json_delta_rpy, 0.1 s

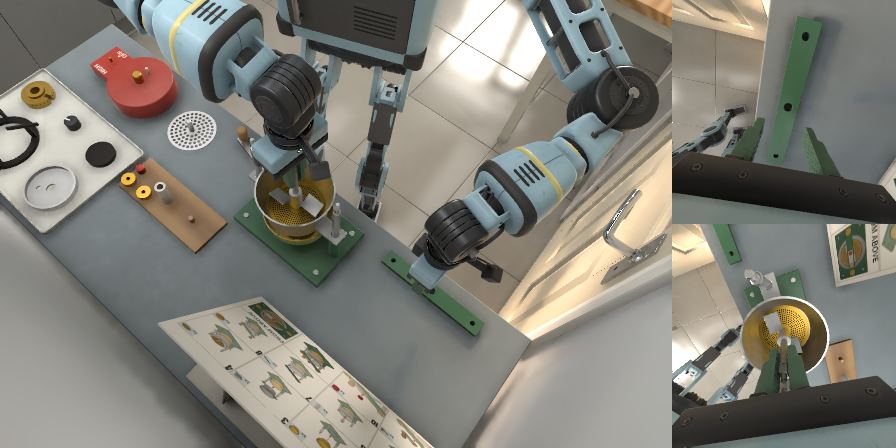R 458 36 204, 0 0 -100, 90 -44 0, 12. L 493 309 52, -1 1 -100, 92 -39 -1, 53. Base. Camera 832 217 884, -42 -11 -90, -32 95 3

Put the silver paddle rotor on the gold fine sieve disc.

{"right": {"position": {"x": 0.0, "y": 0.0, "z": -2.4}, "grip": 0.00}}
